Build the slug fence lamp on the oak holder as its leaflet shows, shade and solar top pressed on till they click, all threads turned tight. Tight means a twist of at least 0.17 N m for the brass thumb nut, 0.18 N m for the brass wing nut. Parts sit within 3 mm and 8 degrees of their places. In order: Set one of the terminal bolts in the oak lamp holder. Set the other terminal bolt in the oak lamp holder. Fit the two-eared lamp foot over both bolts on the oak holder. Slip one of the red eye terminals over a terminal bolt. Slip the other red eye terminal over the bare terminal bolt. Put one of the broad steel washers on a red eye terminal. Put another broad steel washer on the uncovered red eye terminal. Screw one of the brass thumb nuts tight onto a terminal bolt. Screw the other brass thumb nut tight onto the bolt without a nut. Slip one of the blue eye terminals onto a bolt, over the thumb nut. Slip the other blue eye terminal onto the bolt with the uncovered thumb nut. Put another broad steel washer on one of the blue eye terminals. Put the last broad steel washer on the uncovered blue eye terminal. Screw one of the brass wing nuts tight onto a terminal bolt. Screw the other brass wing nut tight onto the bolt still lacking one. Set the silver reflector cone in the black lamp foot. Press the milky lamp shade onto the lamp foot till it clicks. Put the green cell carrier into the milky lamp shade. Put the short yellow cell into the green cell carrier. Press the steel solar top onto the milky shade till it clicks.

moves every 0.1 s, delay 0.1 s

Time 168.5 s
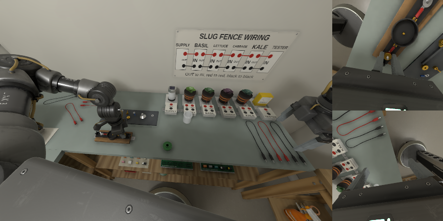C549 R612587302500600500482500402110e644505251 L441643331500600499494501600021e387546331

L500500500500563500500
L500500500501564500500
L500500500501564500500e500498500
L500500500500564500500
L500500501500563500500
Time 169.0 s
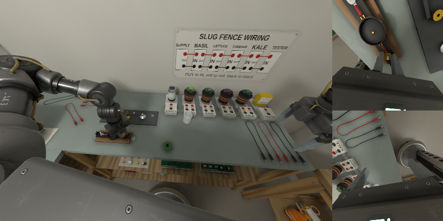C549 R612587302500600500482500402110e644505251 L441643331500600500587500550021e388546331

L500500501500564500500
L500500501500564500500e499497500
L500500501501564500500
L500500501501564500500
L500500501500561500500
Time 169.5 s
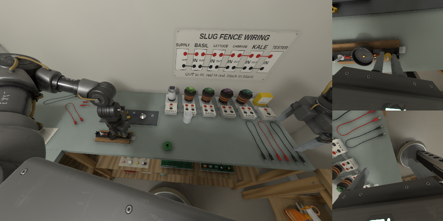C549 R612587302500600500482500402110e644505251 L441643331500600500583500444021e388546331

L501500501500547500500e499499500
L501500501500533500500
L501500501501524500500
L501500501500522499500
L501500501500521499500
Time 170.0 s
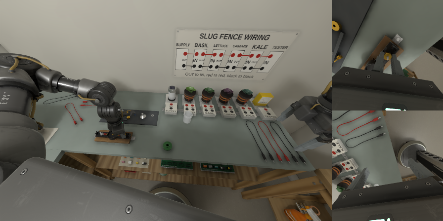C549 R612587302500600500482500402110e644505251 L441643331500600500528500404021e388546331

L501500501500523499500
L501500500501537500500e501497501
L501500500501553500500
L501500500500562500500
L501500501500560500510e500499500
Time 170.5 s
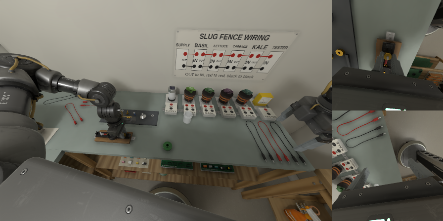C549 R612587302500600500482500402110e644505251 L441644331500600500463500407021e388546331

L501500501500538499506
L501500500500515499500
hold
L499500499500500500500
hold
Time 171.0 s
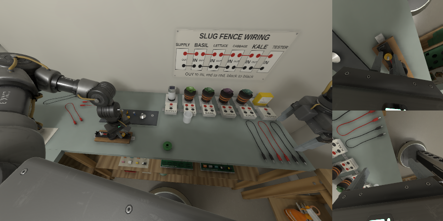C549 R612587302500600500482500402110e644505251 L441643331500600500426500432027e387545331

L500499500500496500500
L501494500500475500500
L500490500500452500500
L500493500500440500500e498494499
L500497500500437500500e500497500
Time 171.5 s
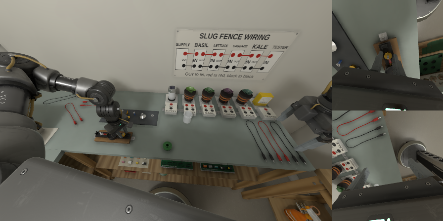C549 R612587302500600500482500402110e644505251 L441641331500600500462500408027e387544331

L500499500500437500500
L500500500500436500500e502499501
L500500500500436500500
L500500500500436500500
L500500500500436500500
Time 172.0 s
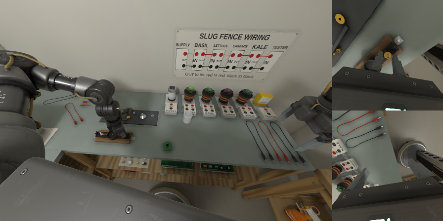C549 R612587302500600500482500402110e644505251 L441641331500600500566500425027e387544331

L500500500500436500500e502499501
L500500500500436500500
L500500500500436500500
L500500500500436500500e500500500
L500500499500437500500
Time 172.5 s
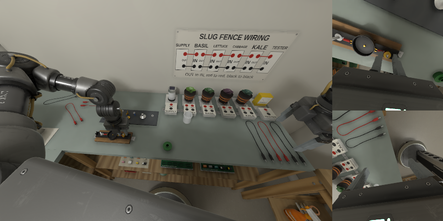C549 R612588302500600500482500402110e644506251 L441641331500600500596500527027e387544331

L500500499500436500500
L500500500500436500500e500500500
L500505500500436500500
L500509500500436500500e503504502
L500507500500437500500e501505501
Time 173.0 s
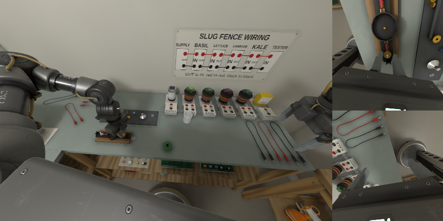C549 R612587302500600500482500402110e644505251 L441642331500600500518500598027e388545331

L500502500500440500473e500502500
L500500500500461500500
L500500500500484500500
hold
hold
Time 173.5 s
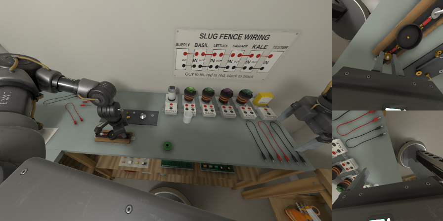C549 R612587302500600500482500402110e644505251 L441643331500600500452500588021e388546331

hold
L500500500500525500500
L500500500500550500500e499499500
L499500500500562500500
L499500500501563500500e500498500
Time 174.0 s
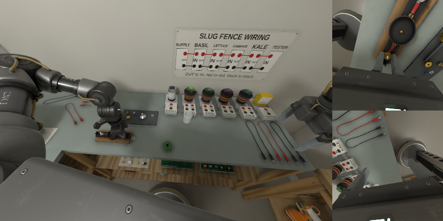C549 R612587302500600500482500402110e644505251 L441643331500600499505501600021e388546331

L500500500501564500500
L500500501500564500500
L500500501500564500500e502497501
L500500501501563500500
L500500501501564500500
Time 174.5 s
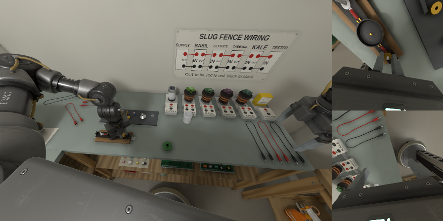C549 R612588302500600500482500402110e644506251 L441644331500600500592500540021e388546332

L500500501501564500500
L500500501500564500500
L501500501500564500500e499499500
L501500501500564500500
L501500501501564499500e499497499
